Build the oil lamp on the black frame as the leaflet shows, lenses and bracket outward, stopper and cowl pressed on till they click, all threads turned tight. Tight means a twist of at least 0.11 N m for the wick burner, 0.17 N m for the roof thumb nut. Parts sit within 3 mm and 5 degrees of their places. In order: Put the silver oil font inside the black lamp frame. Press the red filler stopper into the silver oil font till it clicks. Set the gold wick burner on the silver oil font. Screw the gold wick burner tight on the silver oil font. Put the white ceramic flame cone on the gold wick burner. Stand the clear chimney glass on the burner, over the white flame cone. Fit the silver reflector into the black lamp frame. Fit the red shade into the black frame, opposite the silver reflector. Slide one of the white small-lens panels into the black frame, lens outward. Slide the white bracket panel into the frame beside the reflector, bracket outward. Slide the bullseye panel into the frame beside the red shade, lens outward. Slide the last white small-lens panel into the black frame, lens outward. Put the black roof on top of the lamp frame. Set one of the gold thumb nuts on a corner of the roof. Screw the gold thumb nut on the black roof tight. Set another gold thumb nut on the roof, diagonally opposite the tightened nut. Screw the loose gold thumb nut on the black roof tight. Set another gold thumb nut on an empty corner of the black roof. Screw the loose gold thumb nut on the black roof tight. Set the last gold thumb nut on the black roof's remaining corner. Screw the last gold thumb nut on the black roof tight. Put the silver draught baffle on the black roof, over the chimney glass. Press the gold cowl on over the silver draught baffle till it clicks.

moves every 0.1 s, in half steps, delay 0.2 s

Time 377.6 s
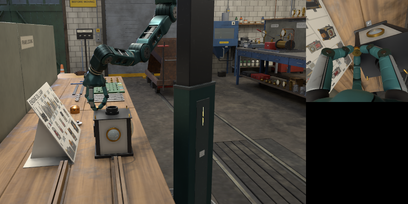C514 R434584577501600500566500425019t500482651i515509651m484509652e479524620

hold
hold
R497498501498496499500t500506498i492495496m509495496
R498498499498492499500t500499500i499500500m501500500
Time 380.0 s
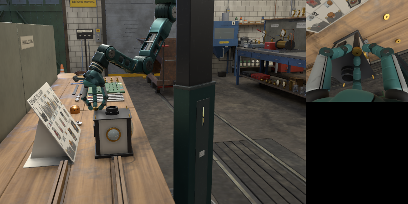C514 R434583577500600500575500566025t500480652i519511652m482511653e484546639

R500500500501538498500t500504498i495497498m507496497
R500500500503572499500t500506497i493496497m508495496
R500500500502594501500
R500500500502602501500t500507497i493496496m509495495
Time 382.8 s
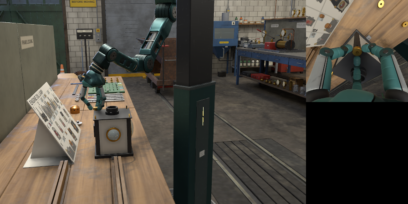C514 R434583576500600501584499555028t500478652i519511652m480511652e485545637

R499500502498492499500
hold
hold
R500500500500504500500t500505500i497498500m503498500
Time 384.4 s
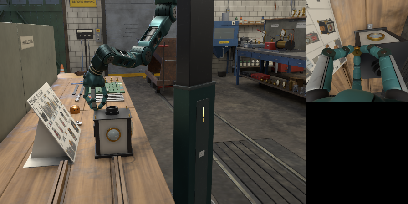C514 R434584577501600500573499431019t500483652i515509651m484509651e481529622

R498496499502522501500i484491491
Rt500511495i487492493m513492493
Rt500509496i489493494m511493494
Rt500508496i491494495m509494495
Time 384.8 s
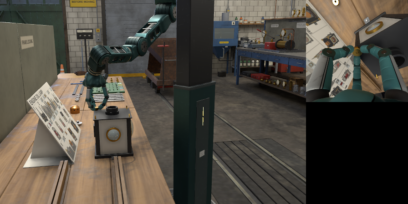C514 R434584577500600501559501419019t500483652i515509651m484509651e478521618

R498498499498496499500t500503499i497498499m503498499
R498498499498492499500t500499500i500500499m499500500
R500498500500486500500t500499500i501500500
R500498500500476500500t500498500m498501500
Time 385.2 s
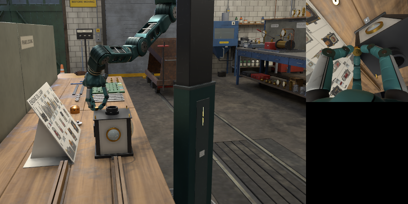C514 R434584576500600500561500421021t500482652i517510652m483510652e478522619

R500500500500446500500t500498500i501501500m498501500
R502502501498414499500
R501502503500400500500i500500499
R500500504500398500500i500500499
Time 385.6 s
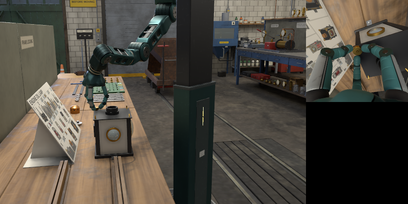C514 R434583576501600500587499451026t500479652i519511652m481511652e482532624

R499500502500398500500t500498500i501500500
R500502500500396500500m499501500
R500502500498396499500t500498500i502501501
R499500502498404499500
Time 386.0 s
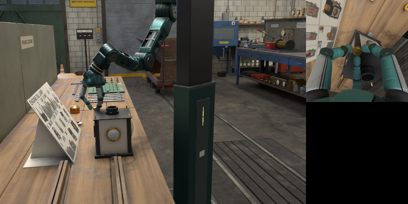C514 R434583576501600501596499528027t500478652i519511651m481511652e485543634

R499498502497440501500m499501501
hold
R499502502500498500500
hold
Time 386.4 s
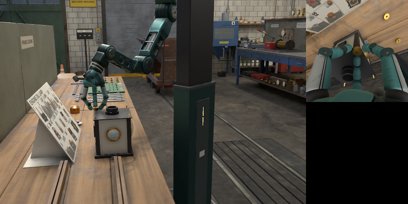C514 R434583576500600500574500567030t500477652i520512652m479512653e484546639

Rt500502501i499499501m503498500
R502500501500504500500t500504501i497498501m505497500
R502500501500508500500t500505500i496498500
R502500501500512500500t500503499i496498499m504498499
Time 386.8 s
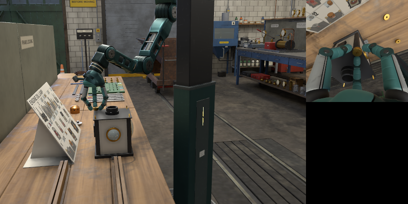C514 R434584576500600500575500567027t500479653i519511653m481511653e484546639

R500500500500522500500t500506497i492495496m509495496
R500500500501554498500t500501500i499499500m502499499
R500500500501588498500t500501500i499499500m503498499
R500500500502600501500t500506498i493496497m509495496
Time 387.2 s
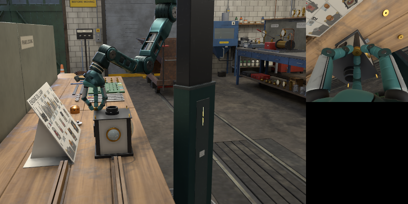C514 R434584576501600500588499548021t500481652i516509652m483510653e485545637

R500500500502602501500t500511494i486492492m515491492
R500500500502604501500t500511495
R498500499502602501500t500509496i489494494m512493493
R498498499502600501500t500509496i488493494m514492493
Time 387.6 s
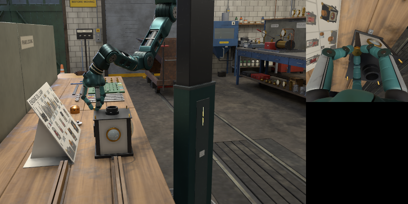C514 R434584577501600500596499473019t500482652i515509652m484509652e484536628

R498498499500594500500t500511495i486492493m515491492
R498498499500562500500i485492492
hold
R500498500500504500500i486492492
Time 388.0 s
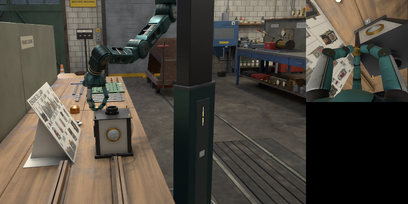C514 R434584576501600500561500420019t500482652i516509652m485509652e478521619

hold
hold
hold
Ri487492493m514492493
R498498499
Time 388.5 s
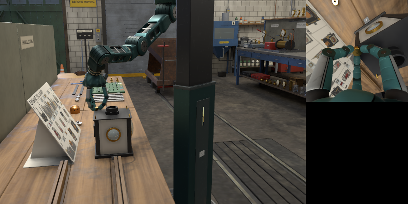C514 R434584576501600501559500419019t500482652i516509652m485509652e478521618

hold
hold
R498496499499496502500t500506497i492495496m509495496
R498496499499492502500t500501499i498499499m501499499
R498496499500486500500t500499500i501500500m499500500
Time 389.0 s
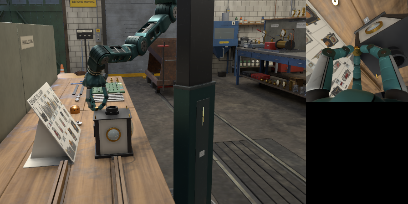C514 R434584576500600500560500420019t500482652i516509652m485509652e478521619

R498498499500476500500t500499500m499501500
R500500500500446500500t500498500i501500500m498501500
R502500501498414499500t500497500i501501499m497502500
R501500503500400500500t500497500
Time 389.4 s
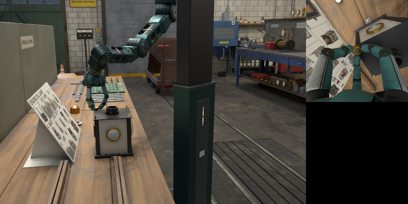C514 R434583576500600500572500430023t500481652i518511653m484510652e481527621

R500502504500396500500t500499500i501501499
R501502503500396500500t500499500m498501500
R499500502500398500500i501500500
R499500502498398499500t500499500i501500501
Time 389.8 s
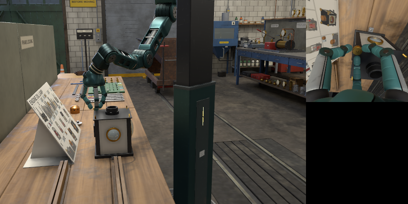C514 R434583576501600501600499499028t500478652i520511652m481511652e485541632

R499500502498404499500
R499500502499440502500
hold
hold
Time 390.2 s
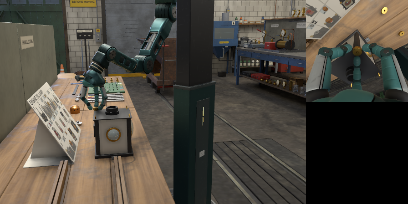C514 R434583576500600500574500567030t500477652i521512652m480512652e484545638

hold
hold
hold
R502502501
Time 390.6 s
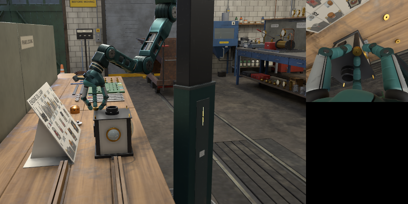C514 R434583576500600500574500567030t500477652i521512653m480512652e484546639

R502502501
hold
hold
R500500500500504500500t500504500i496497500m504498500
R500500500500508500500
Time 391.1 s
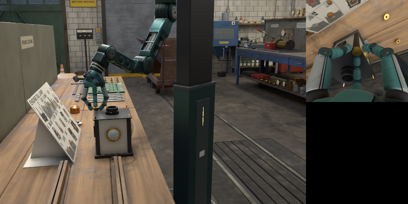C514 R434584576500600500574500567030t500477652i520512653m480512652e484546639

R500500500500512500500t500504500i496498500m504498500
R500500500500522500500i496498498m504498498
R500500500501554498500t500506497i491495495m509495495
R500500500501586498500t500510496i487492493m514492493
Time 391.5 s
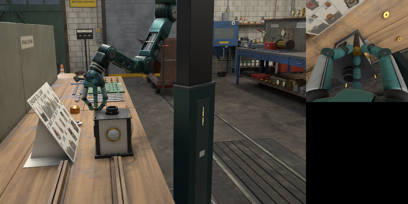C514 R434584577500600500584500554022t500481652i516509652m483510652e485545638

R500498500500600500500t500510495m514492493
R500498500501604503500t500511495i486492492m515491492
R501498498502604501500t500512494i484491491m517490491
R499498497502602501500t500513494m517490490
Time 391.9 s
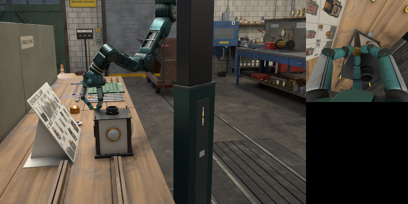C514 R434584577501600500600499492019t500482651i515509651m484509652e485540630

R498498499500602500500
R498498499500596500500
R498496499502560501500
hold
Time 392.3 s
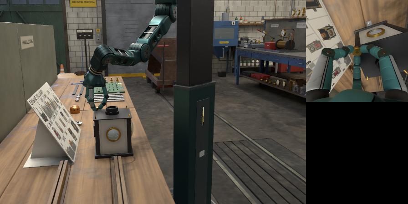C514 R434584577501600500567500425018t500483651i515509651m484509651e479524620

R498496499500504500500
hold
hold
R498498499498494499500t500509495i487492493m513492493
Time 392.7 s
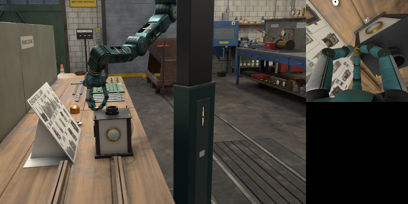C514 R434584577500600501559501419019t500483651i515509651m484509651e478520618

R498498499498490499500t500503499i496497498m504497498
R498498499498486499500t500499500i501500500m499500500
R498498499500478500500t500499500m499501500
R500500500500446500500t500498500i501501500m498501500
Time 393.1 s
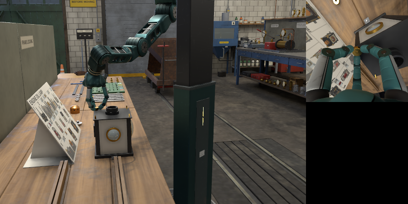C514 R434584576501600500566500425022t500481652i517510652m484509652e479523619

R502502501498414499500t500498500i501500499m498501500
R501502503498400499500t500498500m498501500
R501500503499396502500
R499500502499396502500
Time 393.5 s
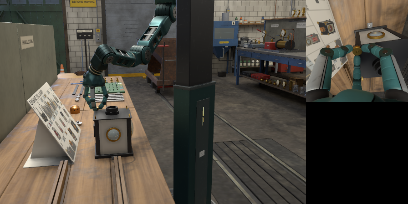C514 R434584576501600500598499479026t500479652i518511652m482511652e483535627

R499500502500396500500
R500502500500396500500t500499500i501501500m499501500
R500502500498404499500i502501501
R499500502498442499500t500499501m499501501
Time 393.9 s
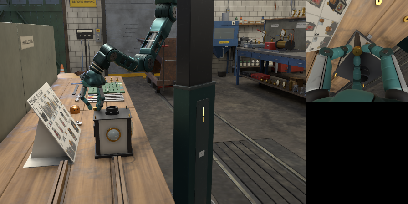C514 R434584576500600501589499546027t500478652i519511651m481511652e485544636

Rt500499501
R499500502500498500500
hold
Rt500503500i498499500m503498500
